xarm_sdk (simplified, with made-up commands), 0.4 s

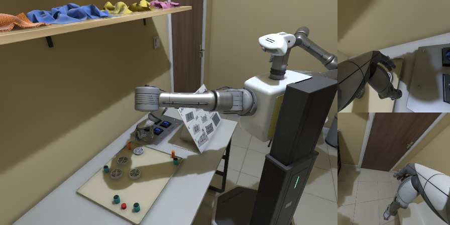R 427 -522 362, 0 0 -100, 100 0 0, 104, tips 9 -10 133, 25 112 135, 7 113 135, -11 113 131. L 462 546 65, 0 0 -100, -31 -95 0, 69, tips 12 -8 134, 26 -94 135, 7 -94 135, -11 -44 71. Base. Camera -539 856 819, 78 -38 -49, -46 -89 -5
right.set_servo_cartesian([426.9, -521.7, 362.4, -179.9, -0.1, 90.0])
right.set_gripper_position(850)
right.move_thumb(8.8, -10.0, 133.1)
right.move_index(24.9, 112.2, 134.9)
right.move_middle(6.5, 112.7, 135.3)
right.move_ring(-11.4, 113.1, 131.3)
left.set_servo_cartesian([462.2, 546.4, 64.7, 179.8, 0.1, -17.9])
left.set_gripper_position(567)
left.move_thumb(11.7, -8.4, 133.7)
left.move_index(25.7, -93.7, 135.4)
left.move_middle(6.8, -93.9, 135.3)
left.move_ring(-10.8, -43.5, 71.3)
base.move(0.0, 0.0, 0.0)

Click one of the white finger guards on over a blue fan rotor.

right.set_servo_cartesian([426.4, -521.7, 362.2, -179.9, -0.1, 90.0])
left.set_servo_cartesian([424.2, 600.4, 52.2, 180.1, 0.2, -20.4])
left.set_gripper_position(566)
left.move_thumb(11.7, -9.1, 134.0)
left.move_index(25.6, -94.0, 134.9)
left.move_middle(6.7, -93.9, 135.0)
left.move_ring(-10.8, -43.5, 71.4)
base.move(-0.1, 0.0, 0.0)
